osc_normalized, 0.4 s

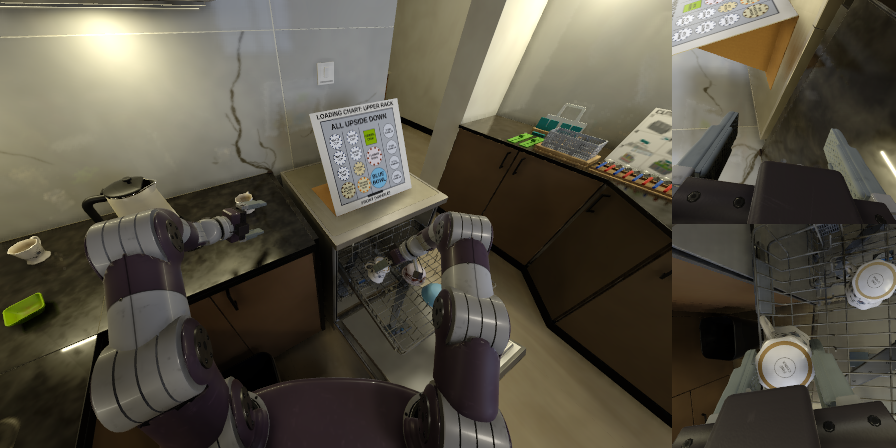R 550 -178 748, 12 55 -83, 54 -73 -40, 54. L 593 259 962, 76 -52 -39, -33 21 -92, 94. Base. Head 0 43. Camera 26 0 1464, 73 0 -68, 0 -100 0

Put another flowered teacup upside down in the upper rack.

[0.159, -0.230, -0.181, -0.214, -0.035, 0.090, 0.07, 0.180, 0.240, -0.016, 0.624, -0.276, -0.106, -1.00, 0.000, 0.000, 0.000, 0.000, 0.000]
